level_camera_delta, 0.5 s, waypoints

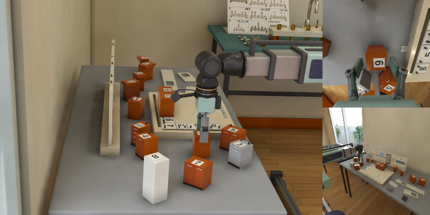R 162 673 1493, 0 100 0, -5 0 100, 69. Camera 717, 2 37 93, 100 -5 0

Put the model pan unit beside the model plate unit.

R500515500500500500460
